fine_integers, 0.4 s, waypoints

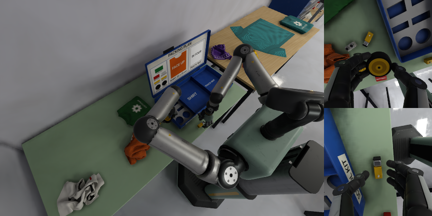R 329 -88 56, -1 0 -100, -100 8 1, 39, tips 0 -29 145, 23 28 147, 0 28 147, -23 28 147. L 492 144 158, 1 -1 -100, -47 -88 0, 54, tips 0 39 145, 23 -25 147, 0 -33 146, -23 -25 147. Base. Camera 170 489 1053, 39 -35 -85, -64 -77 3
32880,-8785,5595,21194,-23031,-87,3932,0,-2927,14470,2303,2760,14674,0,2776,14654,-2303,2763,14668,49150,14359,15836,30438,-7579,118,5443,0,3884,14522,2303,-2455,14679,0,-3329,14586,-2303,-2528,14655,0,0,0

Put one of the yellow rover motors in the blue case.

32914,-8407,4111,21406,-22873,-33,4002,0,-3006,14495,2303,2756,14680,0,2777,14691,-2303,2775,14675,49142,14372,15854,30438,-7580,116,4081,0,2544,14362,2303,-1763,14537,0,-2646,14436,-2303,-1677,14458,-5,10,1
